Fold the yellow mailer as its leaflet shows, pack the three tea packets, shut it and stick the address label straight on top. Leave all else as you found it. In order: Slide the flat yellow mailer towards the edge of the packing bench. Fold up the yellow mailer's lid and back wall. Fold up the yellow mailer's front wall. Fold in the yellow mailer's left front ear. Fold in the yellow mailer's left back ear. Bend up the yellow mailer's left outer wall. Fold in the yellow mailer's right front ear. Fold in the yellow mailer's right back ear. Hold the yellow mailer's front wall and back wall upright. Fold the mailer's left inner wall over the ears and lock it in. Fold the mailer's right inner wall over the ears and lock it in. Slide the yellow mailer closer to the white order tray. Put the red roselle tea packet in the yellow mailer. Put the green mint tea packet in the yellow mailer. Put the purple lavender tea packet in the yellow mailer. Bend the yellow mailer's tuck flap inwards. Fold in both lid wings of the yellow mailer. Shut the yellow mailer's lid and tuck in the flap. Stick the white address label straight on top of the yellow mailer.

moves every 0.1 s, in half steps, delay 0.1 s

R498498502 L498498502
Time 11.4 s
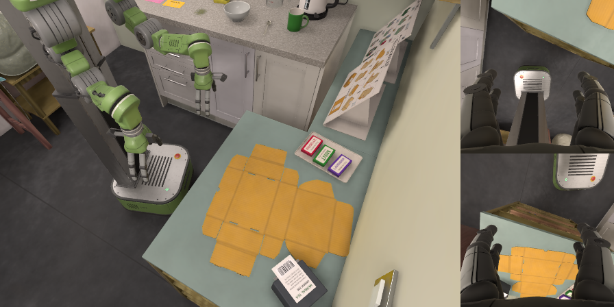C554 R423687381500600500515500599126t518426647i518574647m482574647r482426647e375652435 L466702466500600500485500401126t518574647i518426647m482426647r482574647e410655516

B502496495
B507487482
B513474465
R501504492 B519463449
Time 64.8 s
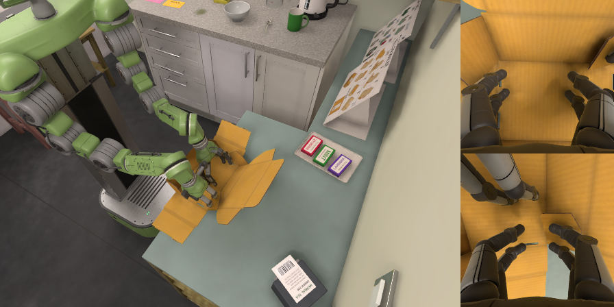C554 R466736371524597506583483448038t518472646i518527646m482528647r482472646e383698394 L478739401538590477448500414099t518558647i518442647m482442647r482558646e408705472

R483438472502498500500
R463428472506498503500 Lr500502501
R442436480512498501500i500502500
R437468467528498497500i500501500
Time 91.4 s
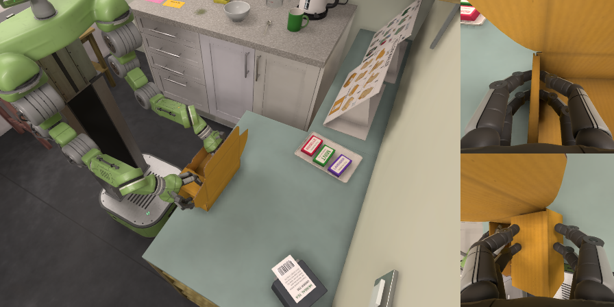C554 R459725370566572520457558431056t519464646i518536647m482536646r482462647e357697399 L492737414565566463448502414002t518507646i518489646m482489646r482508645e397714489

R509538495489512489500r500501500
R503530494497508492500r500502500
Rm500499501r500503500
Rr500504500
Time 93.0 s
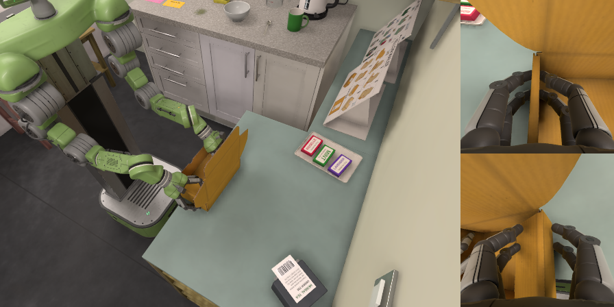C554 R462733369566575491450534420043t519471647i518530647m482536647r482461646e352704405 L492737414565566463448502414002t518507646i518489646m482490646r482508645e397714489

R502522500467504511500t500505500i500495500
R500516500469502509500t500505500i500495500
R500512498471500507500t500499500i500495500r500500499
R500512498473500507500t500498500i500495500
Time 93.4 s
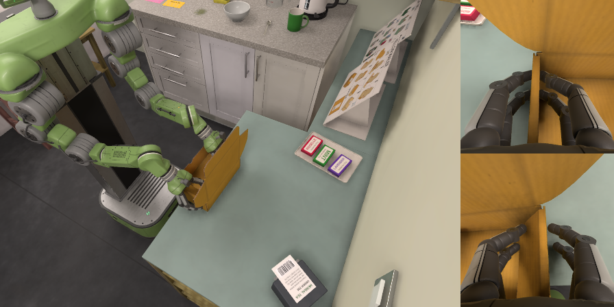C554 R462736368561575473447512416032t519476647i518524647m482536647r482460647e352705407 L492737414565566463448502414002t518508646i518489646m482490646r482508645e397714489

R498508498479502508500i500495500
R496504496487502505500i500498500
R496502496494500503500t500514496i500482493m500479495r500522497
R496500496496500504500t500528489i500464481m500460485r500542488
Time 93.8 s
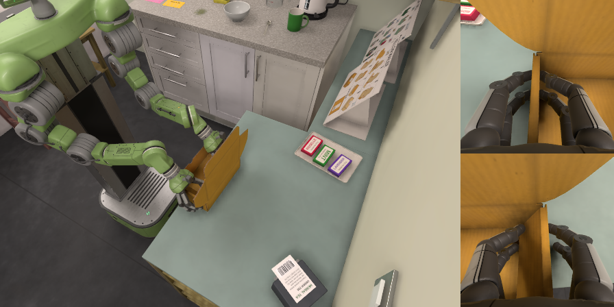C554 R462738367558573463447499415030t519474647i518520647m482535647r482459646e352707408 L492737414565566463448502414002t518508646i518489646m482490646r482508645e397714489

R497498494496500504500t500536481i500455469m500450474r500552478
R496498496t500527485i500457469m500467481r500536484
Ri500459471m500474486r500528488 L500506502t500469479i500547462
R500496504i500465475m500479489r500514495
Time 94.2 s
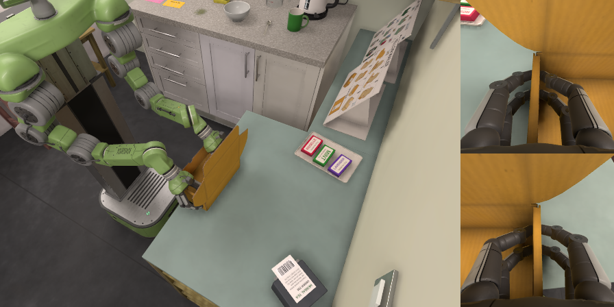C554 R461738365556573461447496416002t519490641i518509642m482508639r482489639e353706408 L492737414565566462448502415002t518508646i518489646m482489646r482508645e397714489

hold
Rm500479488r500515494
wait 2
R502496504496500500500t500514493i500473484m500485492r500508498
R502498504494500501500t500508497i500481490m500493497r500499502
R502504504t500503499i500486494m500499500r500492504
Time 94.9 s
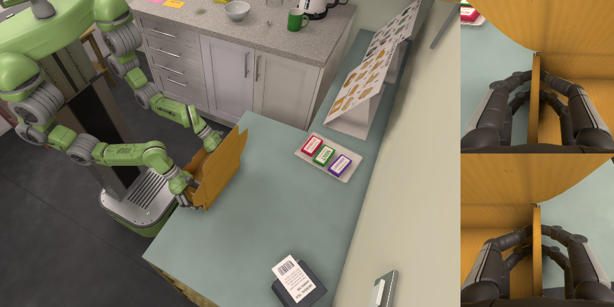C554 R461738365555573460447495416003t519490641i518509642m482508640r482488641e353706408 L492737414565566462448502415002t518508646i518489646m482489646r482508645e397714489

R502510504t500501500i500490496m500503501r500489504
R501512506t500501500i500493497m500506502r500489503
R499518506t500501500m500507502r500486503
Rt500510498i500485495m500498500r500495502
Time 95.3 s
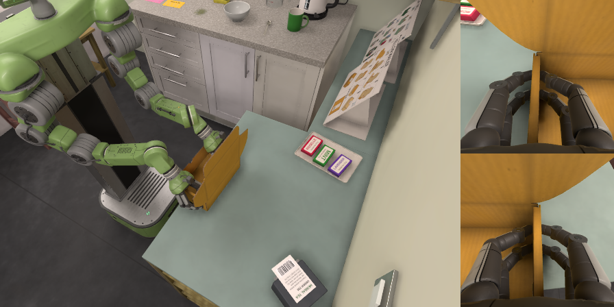C554 R461739365555573459447493416005t519488643i518509643m482511641r482485642e353707408 L492737414565566462448502415002t518508646i518489646m482489646r482508645e397714489

Rt500509498i500486496m500496500r500494503
Rt500508498m500497500
Rt500505499i500488496r500494503
Rm500502500r500493503
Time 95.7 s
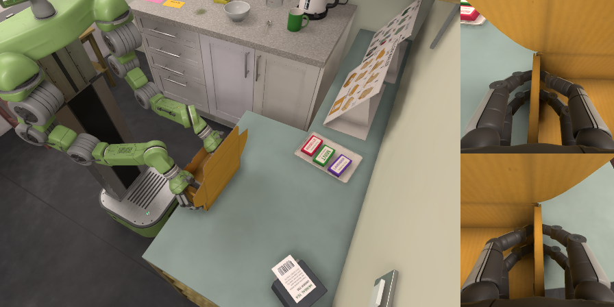C554 R461739365555573459447493416004t519489644i518510645m482510642r482485642e353707408 L492738414565566462448502415002t518508646i518489646m482489646r482508645e397714489

Rt500506498m500501501
Rt500505498i500491497r500495502 Lt500476486i500538474m500537475r500465476
R502518502496498500500t500501499i500497499m500499500r500499501 Lt500491496i500515494m500514494r500487494
R502518502494498495500t500499500i500501500m500499499r500499500 Lt500501500i500500501m500500501r500501500
R502518500495500493500t500498500m500501499 Lt500501500i500499500m500499500
R504518500495500493500t500497501i500501500m500502500r500497501 Lt500501499i500499499m500499499r500501499
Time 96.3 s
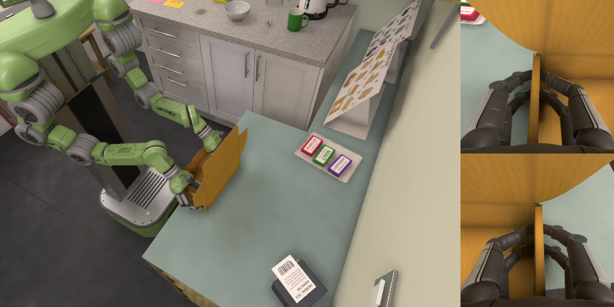C554 R461739366557571459447493415007t519489644i518512645m482511643r482485642e352707408 L492737414565566462448502414005t518509646i518488647m482488647r482509646e397714489

R504518500493500491500t500497500i500501500m500503500r500496501 Lt500502499i500499499m500499499r500501499
R504518498493500489500t500496500i500503499m500504500r500494501 Lt500506500i500496500m500495500r500506500
R502520498493500489500m500502500r500494501 Lt500512501i500489500m500488500r500512501
R502520498491500489500i500502499m500500501
